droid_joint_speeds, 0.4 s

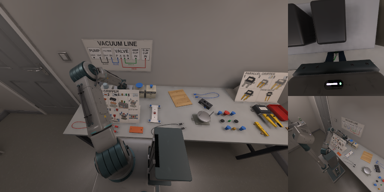R joints 57 56 -31 98 53 27 -31, 154 -577 47, -1 -23 -97, -100 0 1, 14. Torso joints 599. Base. Head -87 48. Camera -72 71 788, 3 -66 -75, -100 -5 0

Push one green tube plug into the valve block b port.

[0.00, 0.01, -0.01, -0.02, -0.01, 0.03, 0.02, 0.76, 0.000, 0.000, 0.000, 0.000, 0.00, 0.00]
